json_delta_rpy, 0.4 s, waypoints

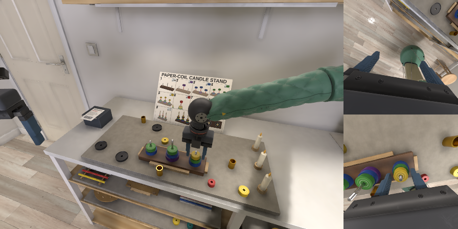R 601 -117 90, 0 0 -100, -34 -94 0, 52. L 447 364 326, 0 0 -100, 0 -100 0, 110. Camera 149 -1 585, 83 -3 -55, -4 -100 0

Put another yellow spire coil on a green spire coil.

{"right": {"position": {"x": -17.3, "y": -22.7, "z": 41.4}, "rotation": {"roll": -0.1, "pitch": 0.1, "yaw": -6.3}}, "left": {"position": {"x": 0.4, "y": -0.1, "z": -0.1}}}
